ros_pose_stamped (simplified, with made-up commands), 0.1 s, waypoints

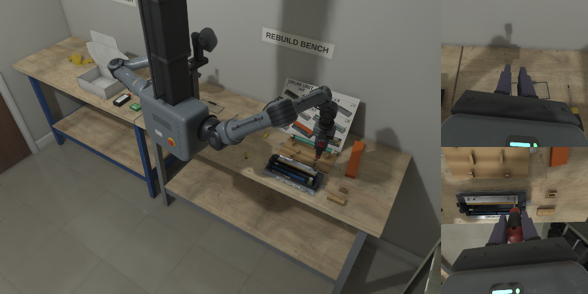R 397 -549 209, 0 0 -100, 33 -95 0, 31. L 485 379 192, 77 0 -64, 0 -100 0, 18. Base. Camera -793 -1054 1316, 53 52 -67, 69 -73 -2
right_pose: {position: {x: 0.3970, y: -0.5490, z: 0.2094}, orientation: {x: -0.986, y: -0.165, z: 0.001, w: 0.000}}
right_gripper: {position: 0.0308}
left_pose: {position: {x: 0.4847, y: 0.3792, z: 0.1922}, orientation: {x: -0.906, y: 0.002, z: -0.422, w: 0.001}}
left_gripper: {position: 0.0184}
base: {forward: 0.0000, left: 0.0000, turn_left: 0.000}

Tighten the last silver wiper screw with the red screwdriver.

right_pose: {position: {x: 0.3960, y: -0.5490, z: 0.2044}, orientation: {x: -0.997, y: 0.081, z: 0.001, w: 0.001}}
right_gripper: {position: 0.0216}
left_pose: {position: {x: 0.4842, y: 0.3798, z: 0.1932}, orientation: {x: -0.907, y: 0.004, z: -0.421, w: -0.001}}
base: {forward: -0.0006, left: 0.0005, turn_left: 0.000}
